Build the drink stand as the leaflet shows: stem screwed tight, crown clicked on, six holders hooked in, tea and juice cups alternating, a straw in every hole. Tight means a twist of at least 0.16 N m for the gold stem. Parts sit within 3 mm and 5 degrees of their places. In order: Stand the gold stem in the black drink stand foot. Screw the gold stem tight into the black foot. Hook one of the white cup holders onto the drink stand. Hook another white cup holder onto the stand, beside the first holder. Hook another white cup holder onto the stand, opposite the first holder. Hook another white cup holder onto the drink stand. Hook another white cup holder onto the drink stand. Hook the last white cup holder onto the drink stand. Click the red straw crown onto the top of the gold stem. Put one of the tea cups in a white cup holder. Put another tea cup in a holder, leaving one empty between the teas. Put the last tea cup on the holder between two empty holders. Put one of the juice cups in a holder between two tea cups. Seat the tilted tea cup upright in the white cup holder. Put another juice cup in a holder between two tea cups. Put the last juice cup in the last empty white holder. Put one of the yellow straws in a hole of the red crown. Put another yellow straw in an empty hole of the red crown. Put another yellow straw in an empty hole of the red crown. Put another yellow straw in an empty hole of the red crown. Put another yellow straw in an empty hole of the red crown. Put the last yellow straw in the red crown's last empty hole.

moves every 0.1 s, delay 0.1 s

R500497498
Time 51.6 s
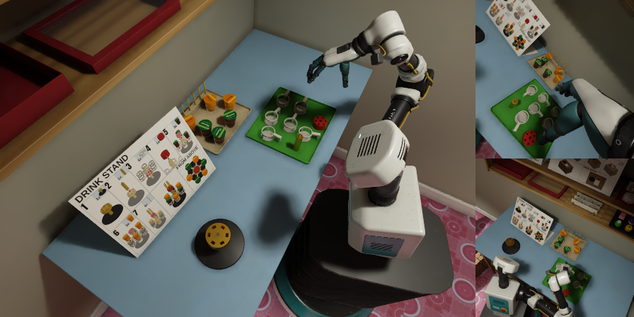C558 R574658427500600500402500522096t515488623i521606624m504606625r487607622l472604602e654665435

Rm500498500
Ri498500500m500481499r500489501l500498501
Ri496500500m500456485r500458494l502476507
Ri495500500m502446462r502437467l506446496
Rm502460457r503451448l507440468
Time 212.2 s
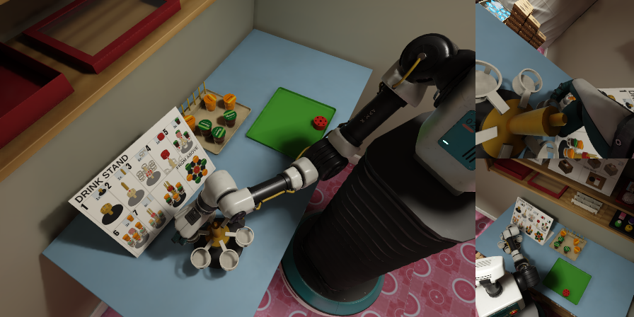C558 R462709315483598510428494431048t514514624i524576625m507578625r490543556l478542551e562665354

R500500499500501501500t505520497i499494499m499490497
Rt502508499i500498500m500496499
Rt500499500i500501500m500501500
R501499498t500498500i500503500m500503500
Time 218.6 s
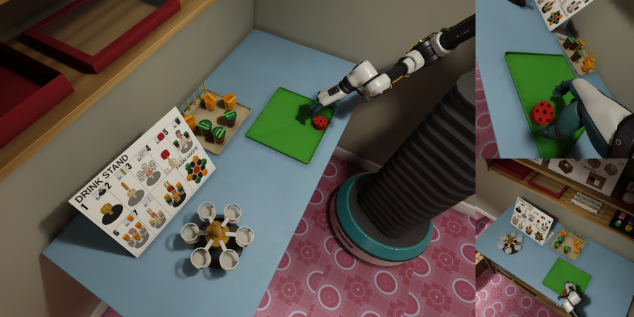C558 R588717442500600499401500487075t515501624i524592625m506592625r490541566l478540559e685669481

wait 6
R499499498
hold
hold
hold
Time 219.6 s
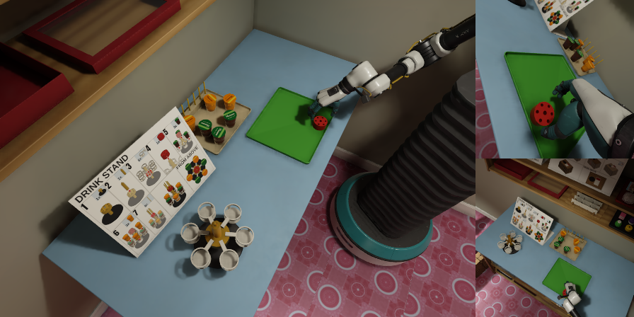C558 R587717442500600499401500487075t515501624i524592625m506592625r490541566l478540559e684670481

R500507499501501500500t500505500i500495500m500495500
R501516498
R501520498t500505500i500495500m500495500
R500517499t500505500i500495500m500495500
R499514499t500505500i500495500m500495500
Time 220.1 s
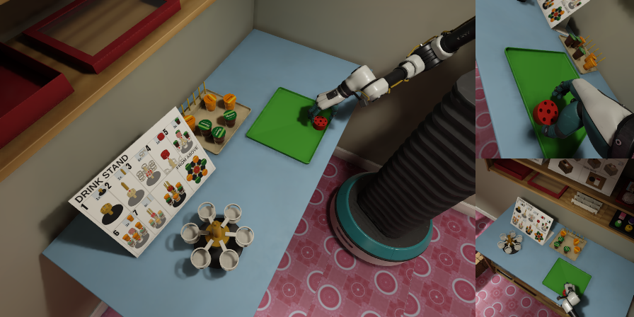C558 R588723442500600500401500488066t515506624i524587625m506587625r490541566l478540559e686672477

R500511499t500505500i500495500m500495500
Rt500505500i500495500m500495500
Rt500504500i500495500m500495500
Rt500499500i500499500m500499500
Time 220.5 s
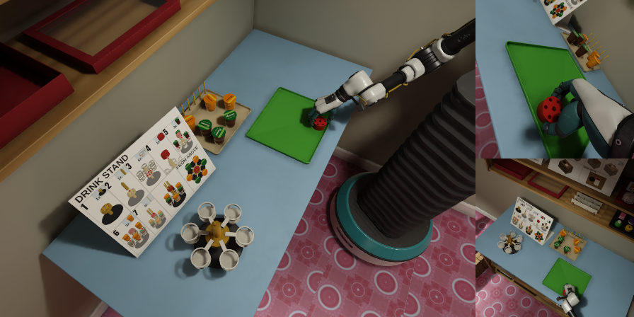C558 R587727442500600500401500488054t515511624i524581625m506581626r490541566l478540559e686673475

Rt501511500i499496500m500496499r500500499
Rt501523497i499491499m500491498r500500497l500500498
Rt502531494i499486498m499487496l501500497
Rt502528494m499486496r500500497
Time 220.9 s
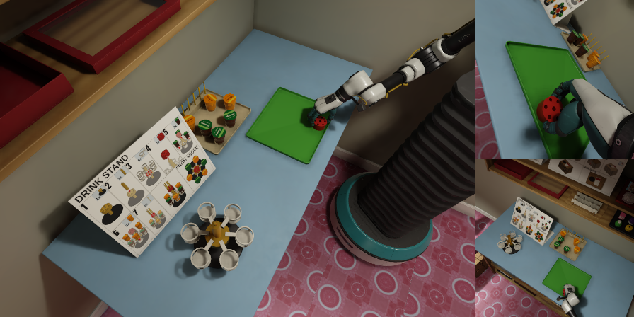C558 R587727442500600500401500488051t515513625i524580625m506580625r490541564l478540558e686673475

R500499499t502529493i499483497m500484496r500500497l501501498
Rl500500498
R500494499r500500497l500500498
R500486499
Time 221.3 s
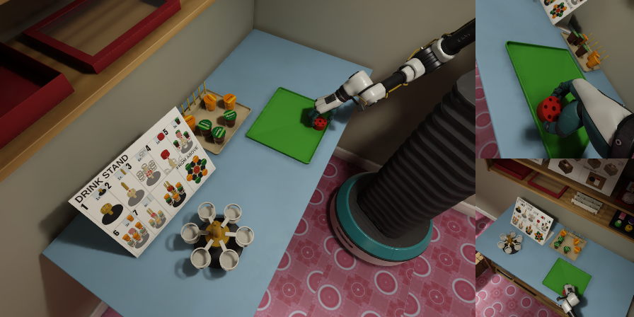C558 R587727442500600500401500488050t515514624i524579625m507579625r490541560l479540555e686673475

R498477497500502499500r500501497l500501498
R493471492500504499500
R486471484500507500500
R479477477501510500500r499501498l500501498
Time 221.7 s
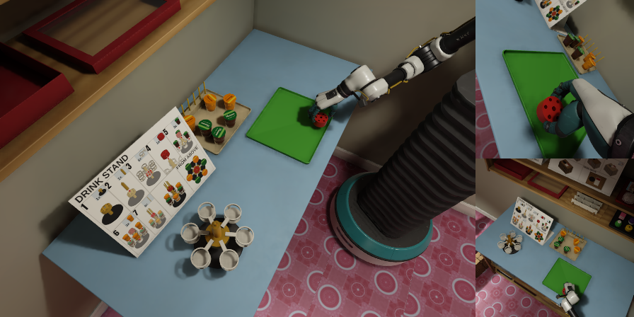C558 R586719440500600500400500492050t515514624i524579625m507579625r490541557l479541553e684672476

R477485474501512500500
R478489475500511500500
R485492483500507500500
R493495491
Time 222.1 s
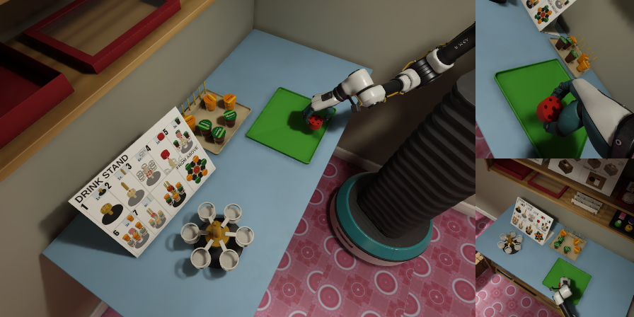C558 R577713431500600500400500506050t515514624i524579625m507579625r490542556l478542551e677676460

hold
hold
hold
hold
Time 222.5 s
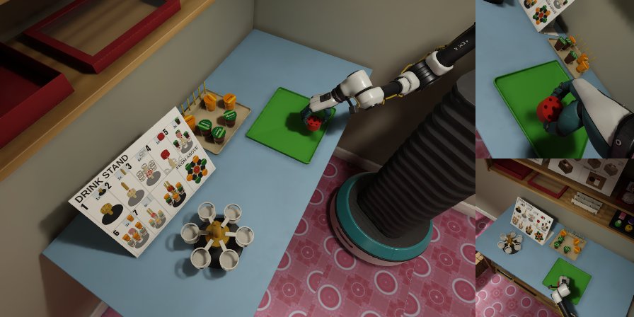C558 R576713430501600500400500508050t515514624i524579625m507579625r490542556l478542551e675677456

hold
B502500501
B507499503
B514497507
Rt503530493r500501500 B521495511
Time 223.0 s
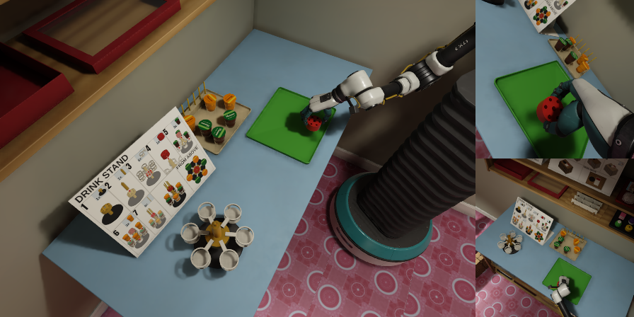C558 R575712429500600500400500507050t515514624i524579625m507579625r490542556l478542551e674677455

B528494515
B535494518
B541493521
B545492524
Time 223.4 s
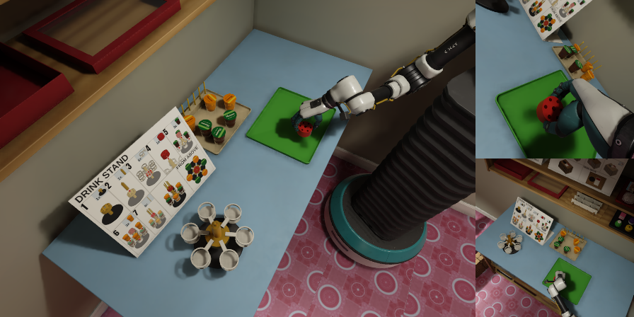C558 R563712420500600500400500503050t515514624i524579625m507579625r490543556l478542551e660677450

B549491526
B551491527
B553490527
B553490528
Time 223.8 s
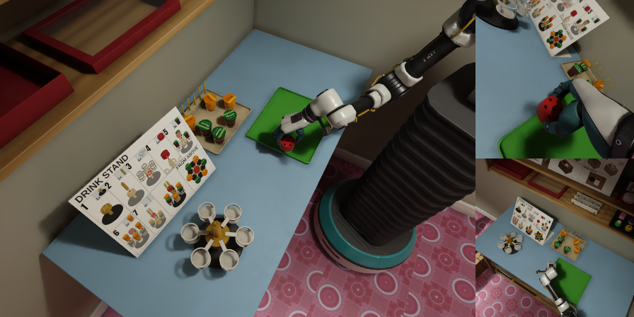C558 R544712402500600500400500496050t515514624i524579625m507579625r490543556l478542551e639677439

B552491527
B551491527
B547491525
B543492522
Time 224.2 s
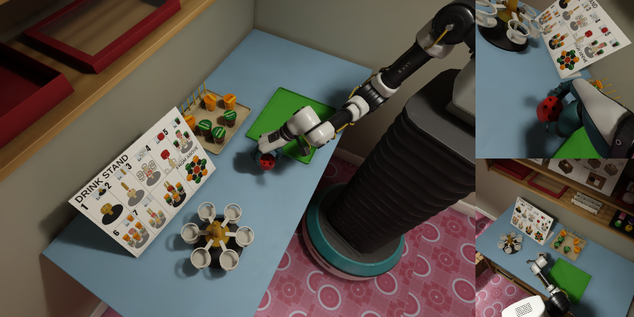C558 R523713381500600500401501488050t515514624i524579625m507579625r490543556l478542551e615677426

B539493520
B533494517
B525495513
B518497509
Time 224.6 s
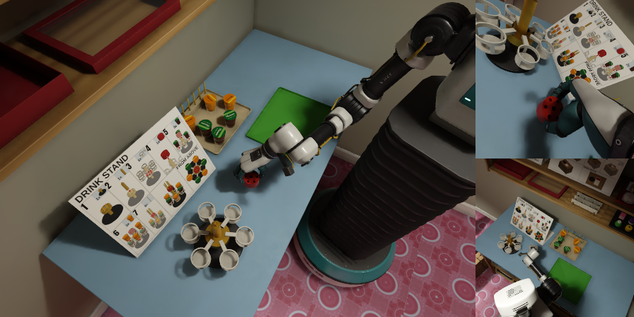C558 R509713364501600501402501482050t515514624i524579625m507579625r490543556l478542551e599677414

B511498506
hold
hold
hold
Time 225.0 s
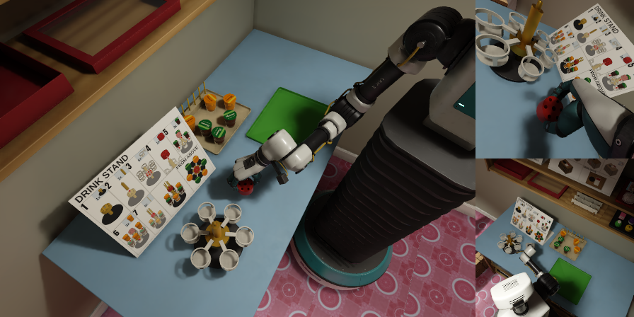C558 R505713358500600501402501480050t515514624i524579625m507579625r490543556l478542551e593677411

hold
hold
R497490493500502500500
R494481487500505500500
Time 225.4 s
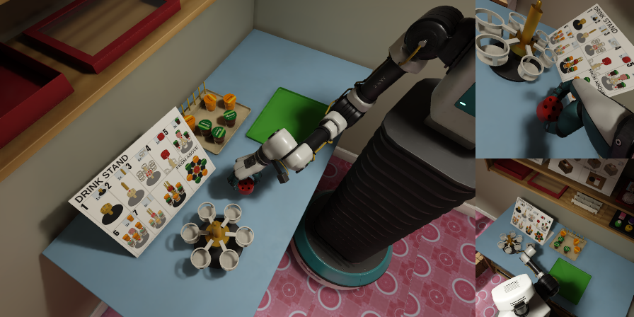C558 R505712359500600500402500480050t515514624i524579625m507579625r490543556l478542551e593677411

R490470479500508501500
R489465475500509500500
R486459470500510500500
R485457467500512500500
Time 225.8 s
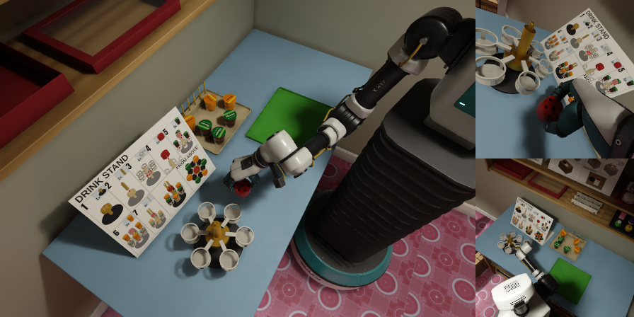C558 R502703352500600500401500490050t515514624i524579625m507579625r490543556l478542551e589676400

R483458465500513500500
R483459463500514500500
R481464461501514501500
R480468459501515501500
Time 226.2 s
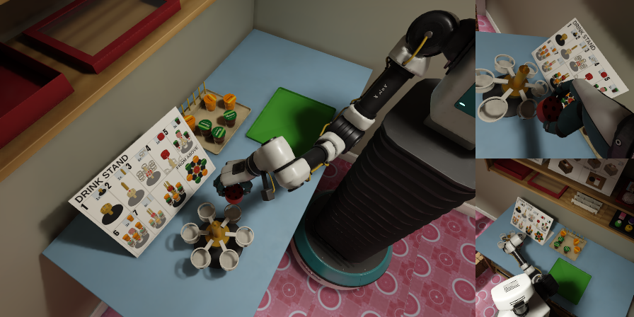C558 R495687339501600500400501507050t515514624i524579625m507579625r490543556l478542551e581669378

R480475458500516500500
R481481459499516500500
R484489465500513501500
R487494473500510501500
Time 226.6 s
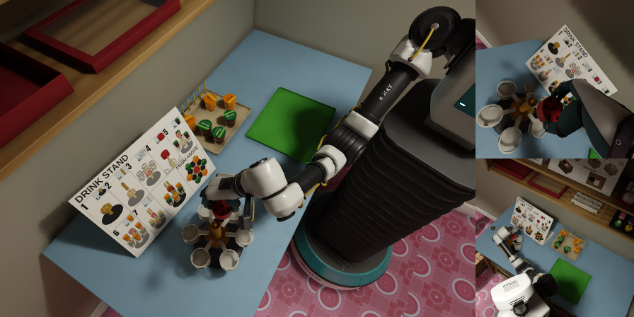C558 R486677322501600500404501528050t515514624i524579625m507579625r490543556l478542551e573654358

R493500484500506501500
R498503493
hold
hold
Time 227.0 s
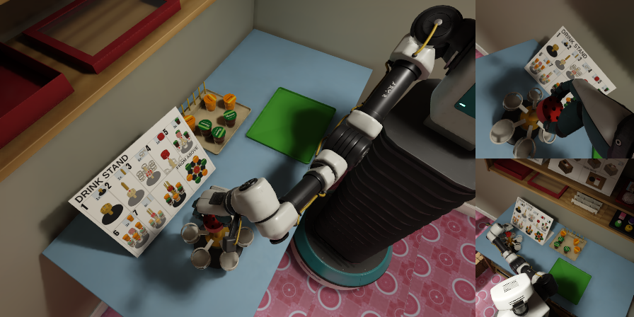C558 R482677314500600501407500537050t515514624i524579625m507579625r490543556l478542551e569645352

hold
hold
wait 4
R502498501
hold
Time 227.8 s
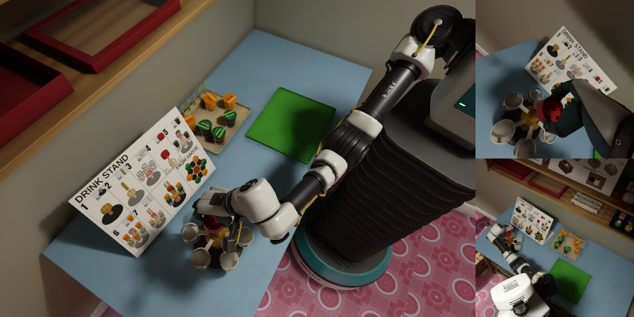C558 R482678314500600500407500537050t515514624i524579625m507579625r490543556l478542551e570645352

hold
R502497500
hold
hold
hold
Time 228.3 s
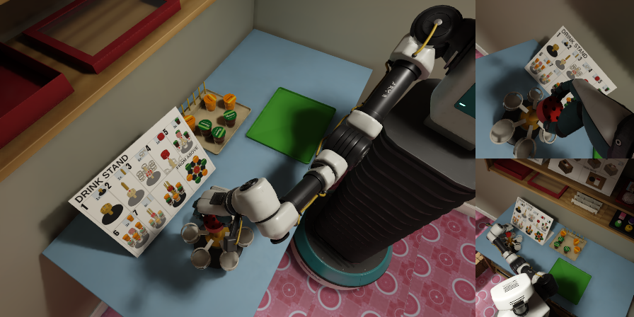C558 R482678314500600500407500537050t515514624i524579625m507579625r490543556l478542551e570645352

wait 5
R502499500500501500500
R502501501
R502503501
R502504501
R502505501
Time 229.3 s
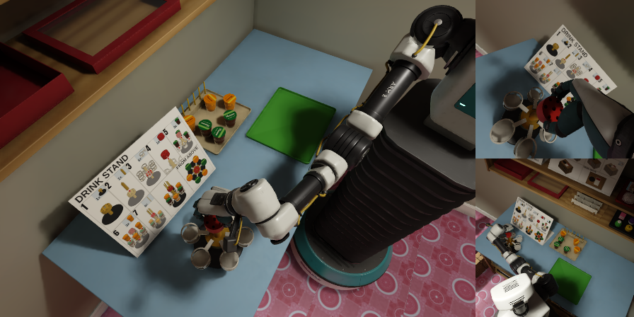C558 R483679314500600500408500538050t515514624i524579625m507579625r490543556l478542551e570646352

R501505501
R501504501
R502504500
R502504500
